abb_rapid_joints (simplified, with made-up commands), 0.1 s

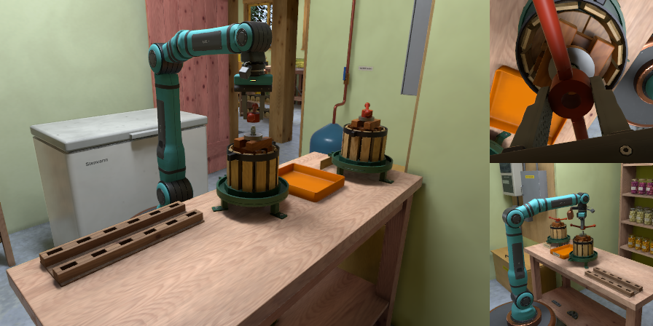R joints -43 -4 92 0 92 -135, 462 373 302, 0 1 -100, -3 -100 -1, 38. Base. Camera 1502 406 500, -95 -5 -32, -6 100 0
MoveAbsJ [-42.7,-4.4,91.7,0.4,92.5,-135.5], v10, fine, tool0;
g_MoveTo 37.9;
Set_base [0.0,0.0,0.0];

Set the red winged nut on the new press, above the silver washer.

MoveAbsJ [-42.7,-4.4,91.9,0.4,92.2,-135.5], v10, fine, tool0;
g_MoveTo 27.8;
